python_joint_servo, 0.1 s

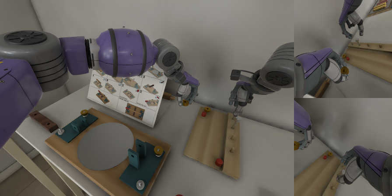R joints 127 47 -98 101 63 -71 67, 601 -187 143, -1 0 -100, 99 -13 -1, 44, tips 15 18 124, 24 77 126, 6 76 126, -10 40 66. L joints 126 23 -101 80 93 -47 9, 611 -18 129, 0 0 -100, -66 75 0, 22, tips 15 -28 125, 24 -66 125, 6 -64 126, -10 -43 56. Torso joints 409. Base. Camera 178 22 445, 78 20 -59, 25 -97 0
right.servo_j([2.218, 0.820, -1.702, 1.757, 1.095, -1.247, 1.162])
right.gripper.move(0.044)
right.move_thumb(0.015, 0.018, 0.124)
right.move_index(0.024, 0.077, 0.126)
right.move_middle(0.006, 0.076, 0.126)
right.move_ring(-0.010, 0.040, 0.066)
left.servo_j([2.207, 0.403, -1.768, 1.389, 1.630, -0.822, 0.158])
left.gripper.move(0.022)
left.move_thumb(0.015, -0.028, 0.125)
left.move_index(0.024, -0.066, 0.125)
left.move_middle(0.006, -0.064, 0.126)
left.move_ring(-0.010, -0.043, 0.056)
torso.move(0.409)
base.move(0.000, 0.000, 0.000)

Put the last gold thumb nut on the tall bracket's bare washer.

right.servo_j([2.133, 0.704, -1.709, 1.499, 1.130, -1.049, 0.926])
left.servo_j([2.263, 0.570, -1.748, 1.524, 1.680, -0.877, 0.109])
left.gripper.move(0.007)
left.move_thumb(0.015, -0.036, 0.123)
left.move_index(0.024, -0.062, 0.124)
left.move_middle(0.006, -0.060, 0.124)
